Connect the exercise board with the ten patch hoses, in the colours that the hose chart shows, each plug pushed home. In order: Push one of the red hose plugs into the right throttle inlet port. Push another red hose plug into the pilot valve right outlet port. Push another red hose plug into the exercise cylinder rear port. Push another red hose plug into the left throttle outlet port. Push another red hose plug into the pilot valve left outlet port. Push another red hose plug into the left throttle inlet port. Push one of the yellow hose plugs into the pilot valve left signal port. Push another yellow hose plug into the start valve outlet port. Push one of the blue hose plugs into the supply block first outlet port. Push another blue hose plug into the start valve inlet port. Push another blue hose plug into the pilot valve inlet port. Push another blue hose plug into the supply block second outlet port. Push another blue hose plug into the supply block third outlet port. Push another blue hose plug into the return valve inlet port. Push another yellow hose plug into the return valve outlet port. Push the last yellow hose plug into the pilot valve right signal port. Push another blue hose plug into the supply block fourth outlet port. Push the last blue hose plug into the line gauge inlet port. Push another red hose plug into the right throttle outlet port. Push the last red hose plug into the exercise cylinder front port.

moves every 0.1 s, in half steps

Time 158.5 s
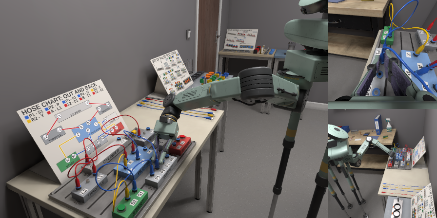C524 R494625421474552419405500531011e568555413

R500512498492500500500
R500506500494498501500
R500504500496498501500
hold
R498502498
hold
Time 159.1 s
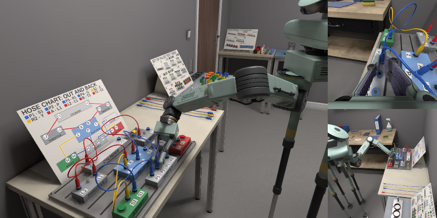C524 R494625421474548416405500530011e566555415

R498502498500500500513
hold
R500502498
hold
R502498502
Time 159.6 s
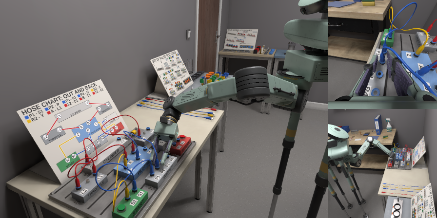C524 R494625421474548416405500530024e566555415

R505488515
R511474535
R520456563502504498500
R528444585506508499500
R541450602517520495500e516458509
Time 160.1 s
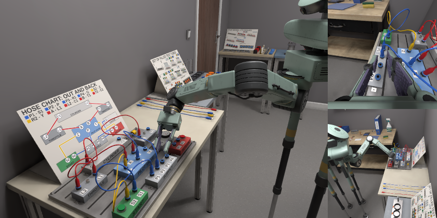C524 R498617433472550418405500533024e566551418

R553462611526532491500e530476484
R560474606531540488500e535506458
R564484600534544484500
R559492593533546480500
R559494591533546478500
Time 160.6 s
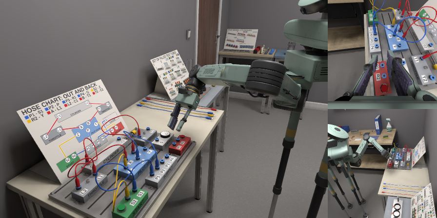C524 R513610459455572447422497563024e575550410

R557498585531546476500
R553500580530546473500
R550500575526546471500
R548500575524546470500e497540483
R548502575523546468500e487540493
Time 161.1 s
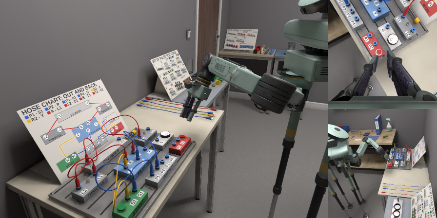C524 R526610480460591485452494588024e577559403

R548502577521548465500e477536504
R544502576517546465500e471522513
R542502576515546464500e460520527
R544506578512546462500
R543508580510546461500
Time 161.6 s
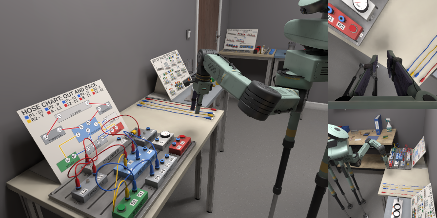C524 R538610500490599509489489599024e568566408

R544510584507546463500
R546512587504546462500e429526580
R548520589500546461500e428526596
R549528593497546463500e429530612
R548546595495544464500e433544621
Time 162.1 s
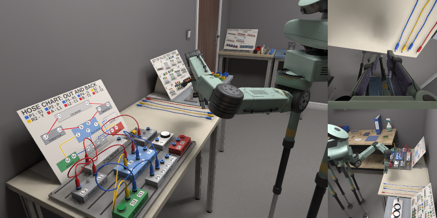C524 R550615522528596507526485595024e549574431

R545558591492540468500e445548622
R538568573493532474500e462550600
R527568550495520485500e478546567
R513556525499508494500e491530533
R504542509
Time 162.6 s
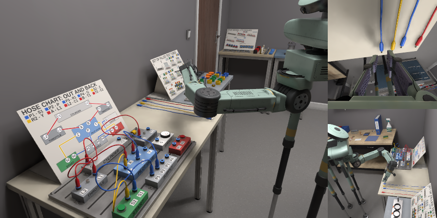C524 R559630539546588493545483587024e540585453

R500522500502500500500
hold
hold
hold
R498512502500498500500
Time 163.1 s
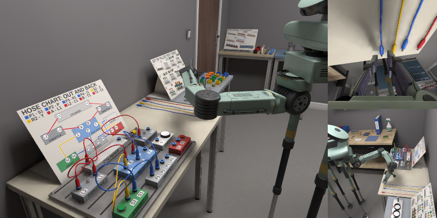C524 R559633539546588494545482587024e541587453

R497524504
R497528504500498500500
R500522502
R500516500
R500512500
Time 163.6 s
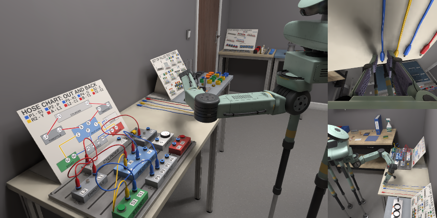C524 R558639539547588494544482588024e540590453

hold
hold
R500504500500500500476
hold
hold
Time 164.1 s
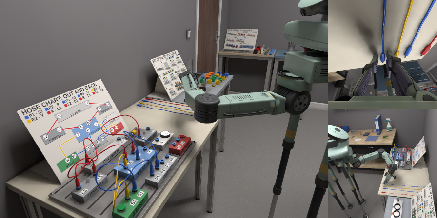C524 R558639539547588494544482588018e540590453

hold
hold
hold
hold
hold
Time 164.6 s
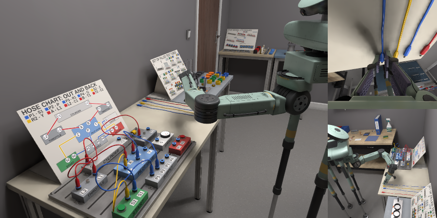C524 R559639540547588495544482588011e540591453

R498492498
R499472496
R495440487501498506500e504456489
R488414469505496513500e512440460
R482400449508494522500e523430435
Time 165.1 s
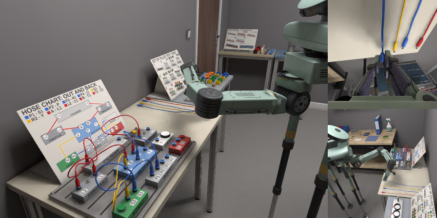C524 R557629536542591496544483588011e542584449

R473394431511490529500e536432413
R469406418512488533500e548444402
R463418407513488537500e561456390
R460434396512488541500e574468382
R454448385511486545500e588488375
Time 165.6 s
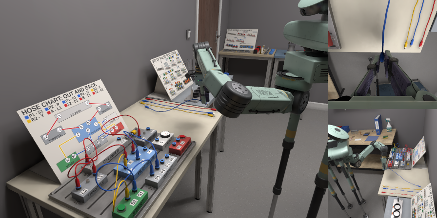C524 R549605515511599510540486591011e555570423

R451466380513484549500e600512377
R447478375512484551500e610538379
R447490377510484551500e615554392
R447496375510484553500e623574406
R447502377508484553500e626594419
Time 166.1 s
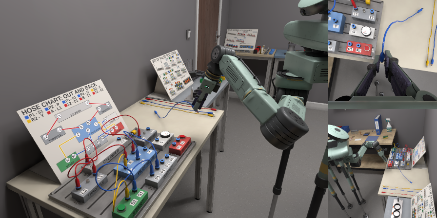C524 R534600480460590520531492595011e584581393

R445506377508484553500
R443510376508484551500e633620457
R443516376506484550500e628626481
R444518381503486545500e614628500
R442524380504486544500e604632521
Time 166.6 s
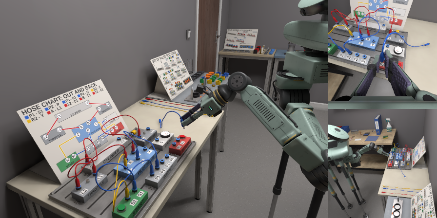C524 R521603451427566517521497598011e617612384

R443536385504488542500
R446554393503488537500
R450564415501492527500
R449564441e529544526
R451552470499498504500e511488494
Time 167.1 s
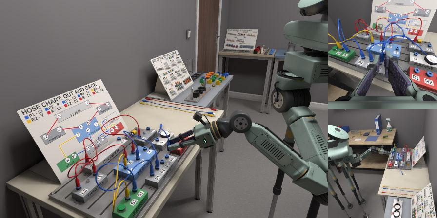C524 R506616425411544512513500599011e634638395

R457536489e498462477
R469520502e492468480
Re492482488
hold
R500502502
hold
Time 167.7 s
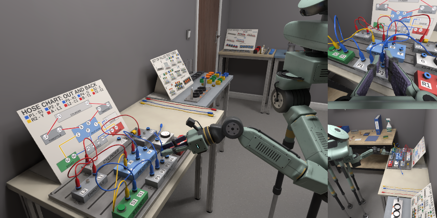C524 R501619425411543511513501599011e633632391

hold
hold
R502508502e506496499
R503514505e511490496
R499516504e509486494
R495516503e504484493
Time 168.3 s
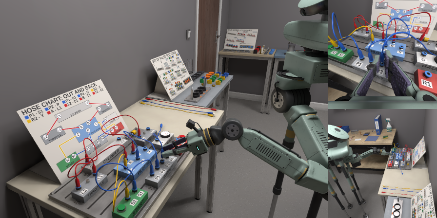C524 R502622426411543511513501599011e635631390

R494518501501500496500e502482490
R498520500e504480491
R496526499501500494500e502478490
R496526501502500492500e496478491
R496526501501500494500e499492496
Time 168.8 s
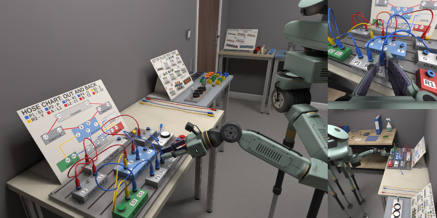C524 R501624426411544511513500599011e636626388

R496526501
R494526501500500490500
R494522501499500484500
R496508501499500494500
R502502500499500504500
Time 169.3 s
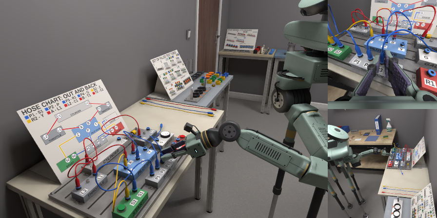C524 R501625426412546511513500599011e635624387

R502500498501500506500
hold
hold
R500500500500500500513
hold
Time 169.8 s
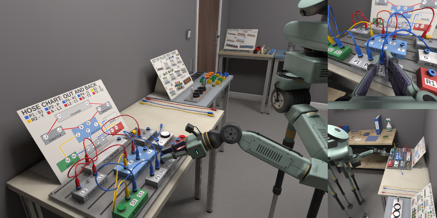C524 R501625426411544511513500599011e636626388

hold
hold
R502498500
R515486499
R533470496
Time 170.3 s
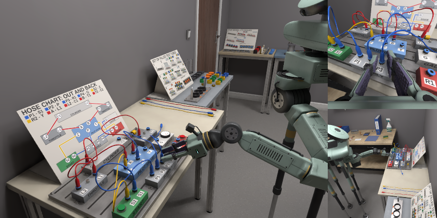C524 R502624425411544511513500599024e637625388

R555446493498498498500
R569424493499494494500
R569412510502484482500
R560412534502472468500
R533438572504464460500
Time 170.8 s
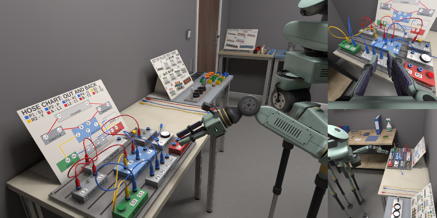C524 R518606427416554502502499600024e642606383

R507466599506460458500
R489490608510458459500
R480498608514456460500e307370545
R475502603518458461500e326398565
R473506597520458461500
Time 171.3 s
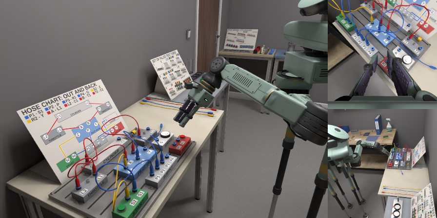C524 R516602453443581483464494593024e598572388

R471510592524458464500
R473512586525460468500
R471512586529460469500e409496568
R471514586532460472500e422506564
R471518584534460474500e436516555
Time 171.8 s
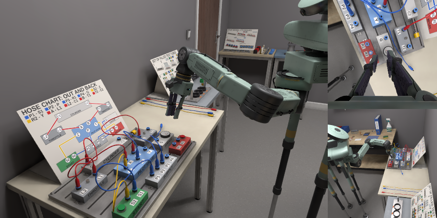C524 R509605476476597490431490572024e569567407

R471520582535460478500
R471522582538460481500
R473526582540460484500
R473534584539460487500e474552519
R472542588540460492500e478554516
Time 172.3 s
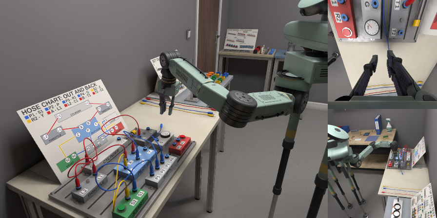C524 R502610495492599514410487542024e558577417

R472556588542460494500e486568507
R474566580541462498500e491578502
R479570563533470500500
R487568546522480502500
R493558525
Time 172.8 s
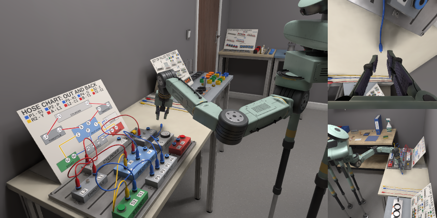C524 R496627516487590543401484505024e555594419

R498542510e505524495
R500520500502500502500
hold
hold
hold
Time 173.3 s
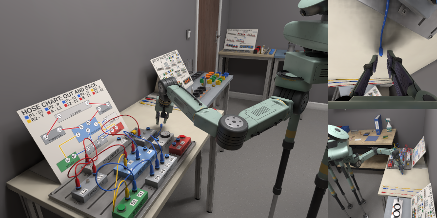C524 R495633517486589544402482503024e556598418

R500512500500498500500
R502524500e505506497
R500528500500498500500
R500520500
R500518500
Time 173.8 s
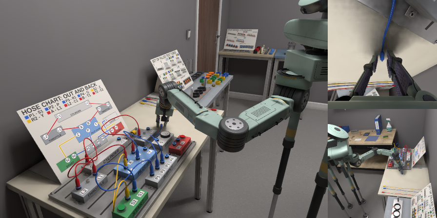C524 R495638517485589544402483502024e557599418

R500512500
hold
hold
R500504498500500500476
hold
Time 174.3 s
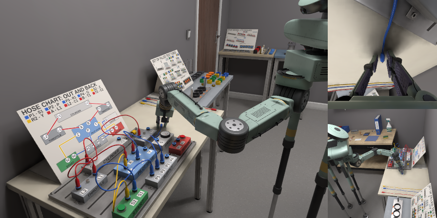C524 R496639517485588544402482502021e557600418

hold
hold
hold
hold
hold
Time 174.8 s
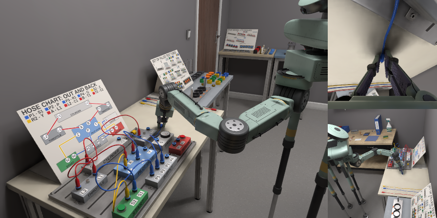C524 R495639517484588544402482502011e557600418

hold
R502500500
R502484500
R502460500498502498500
R503430495490512500500e485444511
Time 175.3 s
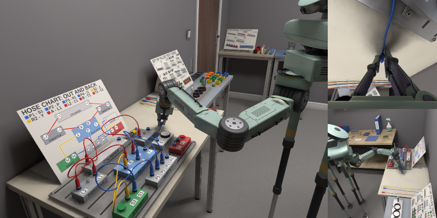C524 R496636517486589544402483502011e556599418

R505410487478524500500
R506406481469536502500
R510414480465542503500
R510424480464544507500e484414542
R512426480463546511500
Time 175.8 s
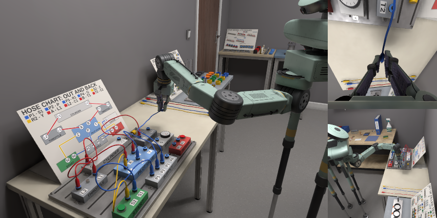C524 R498612512493598520410485540011e551578426

R513434474463546513500
R514438470464546517500
R517446465467546520500
R520452461469544522500e524450484
R522460453471544525500e533456470
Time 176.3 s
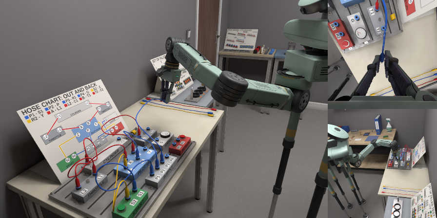C524 R502598503479598496436489576011e554563428

R521468447472544527500e540468455
R522476441476546528500e549484440
R523482437480544531500e557496428
R525492434481544533500e568512416
R525500434485544534500e577528409
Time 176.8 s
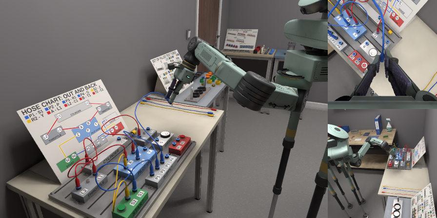C524 R508593488450586492474493596011e567559412

R524506431487544532500e591548400
R523512427491544535500e608570399
R523518427495544536500
R523524425499544536500
R522536423501546537500
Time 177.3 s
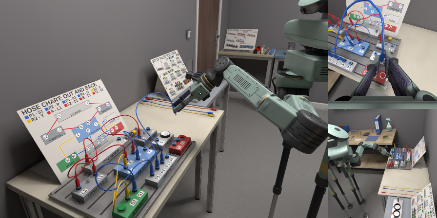C524 R514597469426566513515497599011e597581387

R519548424503546537500
R518564428507544536500
R514576438510540533500
R502578451506526522500e617614538
R488570467502512511500e564524515
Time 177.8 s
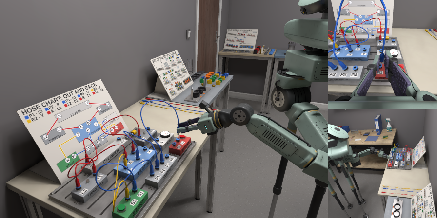C524 R517613454419543540545500589011e638623388

R480550490e516474491
R477528504e489466485
R482510507e482478488
R493502503500500500500e495490495
hold
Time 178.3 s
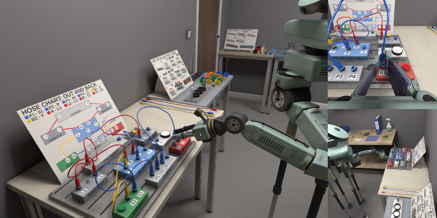C524 R513620453420543542546500589011e639617386

hold
hold
hold
hold
hold
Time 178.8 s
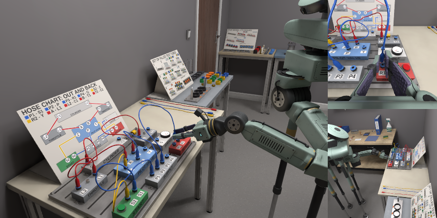C524 R513620453420543542546500589011e639618386

hold
R502504498e507492497
R504508499e509484496
R500512500e505482495
R495514503e499482494
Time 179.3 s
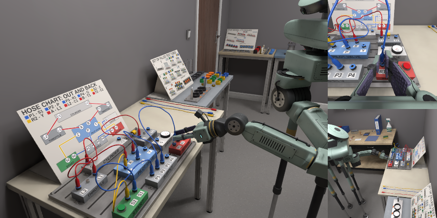C524 R513622453420543541546500589011e640615385

R495518503500500498500e497480493
R500520502499500496500e497478493
R500526502497500493500e495476493
R498534502498500489500e489470492
R498536500500500492500e497478493
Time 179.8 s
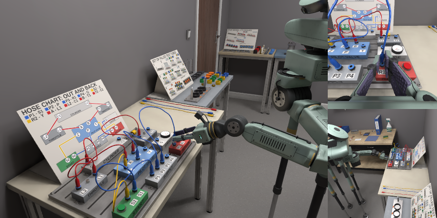C524 R513622454419541542546501589011e640610384

R498536500e495480495
R496536501497500485500e482464490
R494532501494500478500e466444487
R496524499496500487500e482448490
R498516498500500498500e501468496
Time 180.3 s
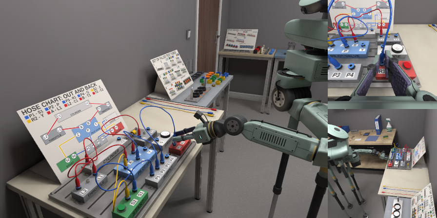C524 R513623454420542542546501589011e640601382

R500514498e507482497
Re498490498
Re492490498
R498514500499500496500
hold
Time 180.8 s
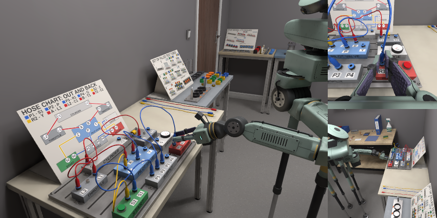C524 R513623453419541542547501589011e641599382

hold
R498504500e497480495
R500496500e493464496
R500490500e493456496
R500486500e496462497
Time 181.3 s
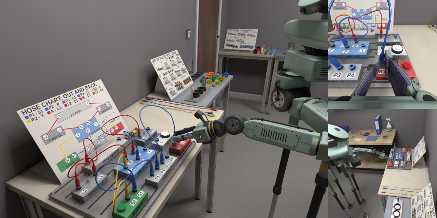C524 R513622453420543542546500589011e640594381

R500486500e496464499
R500488500e498472500
R500494500e500482500
Re500492500
hold
